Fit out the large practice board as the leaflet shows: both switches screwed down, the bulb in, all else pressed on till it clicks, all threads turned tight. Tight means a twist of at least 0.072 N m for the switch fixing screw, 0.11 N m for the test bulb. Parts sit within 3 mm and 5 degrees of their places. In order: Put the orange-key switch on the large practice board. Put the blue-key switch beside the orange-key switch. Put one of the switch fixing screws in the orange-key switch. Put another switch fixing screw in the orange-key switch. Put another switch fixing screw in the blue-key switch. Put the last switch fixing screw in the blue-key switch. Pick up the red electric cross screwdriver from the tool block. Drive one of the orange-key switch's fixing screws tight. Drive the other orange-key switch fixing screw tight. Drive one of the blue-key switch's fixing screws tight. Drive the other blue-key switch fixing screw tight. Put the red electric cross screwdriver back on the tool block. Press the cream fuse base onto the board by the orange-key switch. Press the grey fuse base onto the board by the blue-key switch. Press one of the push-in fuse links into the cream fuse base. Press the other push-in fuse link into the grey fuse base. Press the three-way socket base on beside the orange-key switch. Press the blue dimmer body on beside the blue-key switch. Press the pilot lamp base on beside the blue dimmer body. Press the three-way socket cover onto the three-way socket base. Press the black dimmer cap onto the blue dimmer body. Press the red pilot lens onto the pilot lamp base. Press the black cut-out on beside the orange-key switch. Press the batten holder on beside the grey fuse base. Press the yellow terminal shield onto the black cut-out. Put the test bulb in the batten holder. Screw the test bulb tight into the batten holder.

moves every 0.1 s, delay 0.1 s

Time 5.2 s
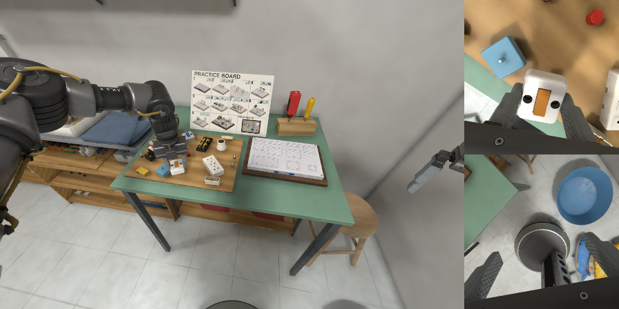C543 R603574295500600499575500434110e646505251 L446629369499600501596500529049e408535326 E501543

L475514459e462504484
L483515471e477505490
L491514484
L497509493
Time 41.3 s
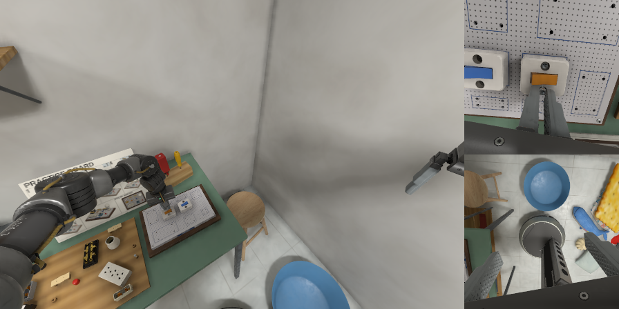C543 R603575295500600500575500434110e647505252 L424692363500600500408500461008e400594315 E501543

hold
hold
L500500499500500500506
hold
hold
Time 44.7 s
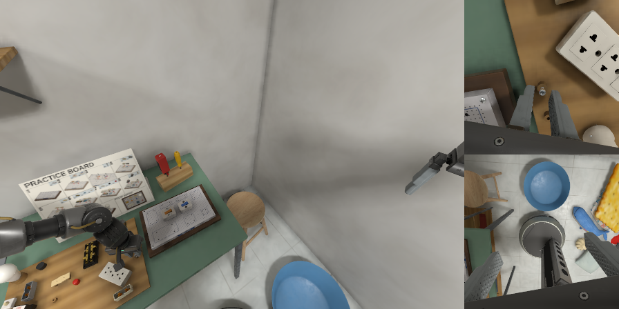C543 R603575295500600500575500434110e647505252 L402702315500600500401500486021e364595283 E501543

hold
L500500500500500500495
hold
L500500500500500500497
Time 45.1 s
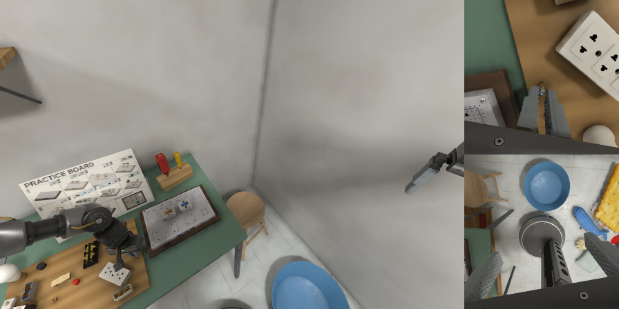C543 R603575295500600500575500434110e647505252 L402702315500600500401500486010e364595283 E501543

hold
L500499500500500500497
hold
hold
hold
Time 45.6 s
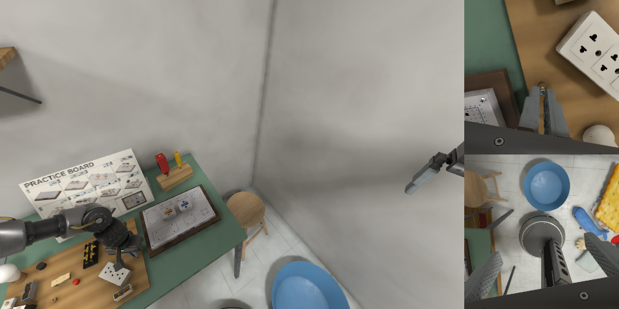C543 R603575295500600500575500434110e647505252 L402702315500600500401500486008e364595283 E501543

L500487500
L502475501500503500500
L510469510500517500500e498483512
L518470519500532500500
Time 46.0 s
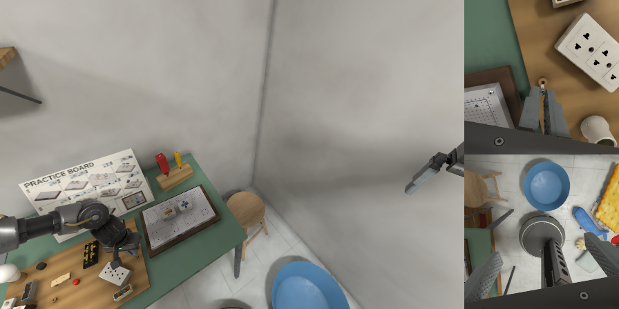C543 R603575295500600500575500434110e647505252 L402695315500600500400500490008e363592283 E501543

L525476527500543500500
L528483530500547500500
L528489530499548500500
L528491529500548501500e527494533
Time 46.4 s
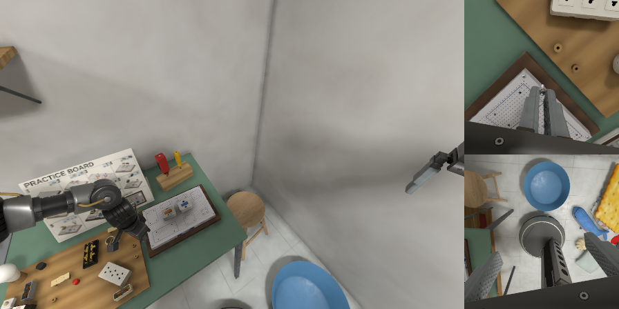C543 R603575295500600499575500434110e647505251 L413686326500600500413500550008e367588293 E501543

L528492529500549501500e528492532
L528492530500549500500e529492530
L527493529500548500500e529492528
L528493530500548500500
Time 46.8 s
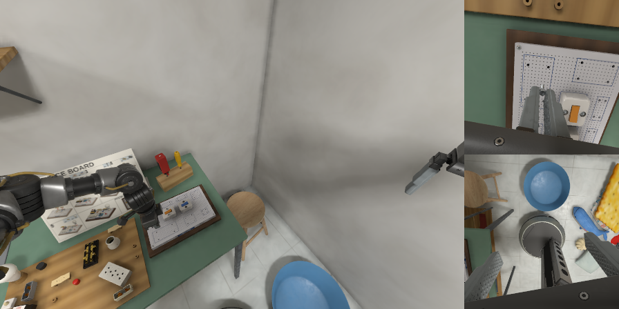C543 R603575295500600500575500434110e647505252 L424683339500600500467500594008e379585306 E501543

L528492530500549500500
L528493529500549500500
L528494529500549500500
L528497529500548500500
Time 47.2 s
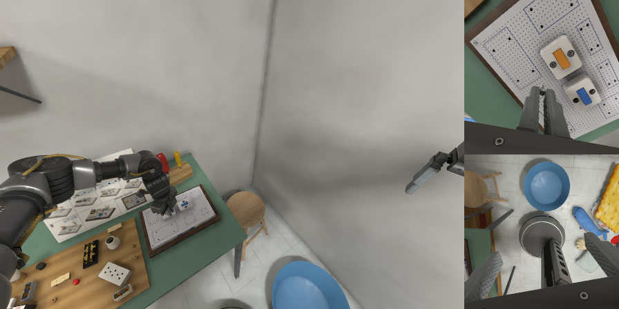C543 R603575295500600500575500434110e647505251 L436680351500600499537501593008e393581317 E501543

L526503527501545500500e538492518
L521509523501538500500e536496514
L513514515500524500500
L506516506500511500500
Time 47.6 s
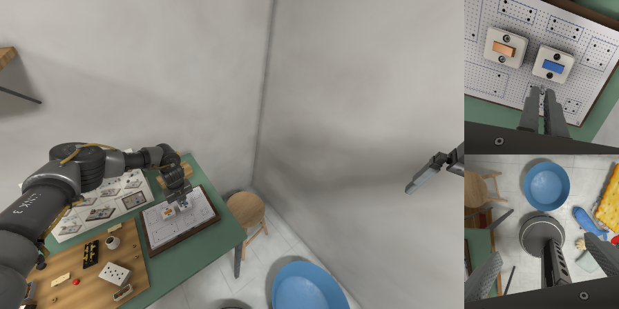C543 R603575295500600500575500434110e647505252 L446682362500600500583500556008e409579325 E501543

L501512501
hold
hold
hold
